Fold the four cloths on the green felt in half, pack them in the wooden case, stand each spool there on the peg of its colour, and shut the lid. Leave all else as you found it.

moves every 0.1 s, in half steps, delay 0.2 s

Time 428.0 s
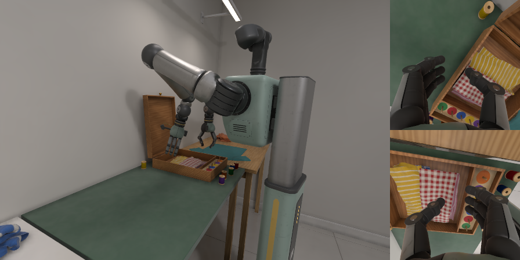C510 R525572552500600500597500475040t500470645i523528646m500528646r477528646e582468587 L471572504475597502496497600040t500530645i523472647m500472646r477472647e455459454

R504496498500496500500 L487498493500514504500e502492495
R505494497500494500500 L475498491497524508500
R507492496500492500500 L470496491498530510500
R507492496500490500500 L469498493499532512500
R505494497500492500500 L471500492501530511500
R505494497500492500500 L472500494504528512500e481512472
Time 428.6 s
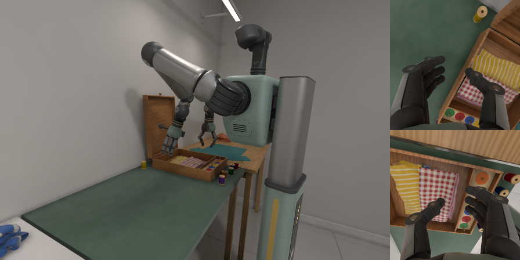C510 R526571552500600500598500480040t500470645i523528646m500528646r477528646e583468587 L466572503470595505513498599040t500530645i523472647m500472646r477472647e455457452

R505494497500492500500 L470500495508528512500e473522460
R505494497500494500500 L470500495509528513500e471524457
R504494495502494499500 L470502495511528512500e467534449
R505494497502492499500 L471504497511530512500e464542440
R505496497500492500500 L472506499511530512500e462554432
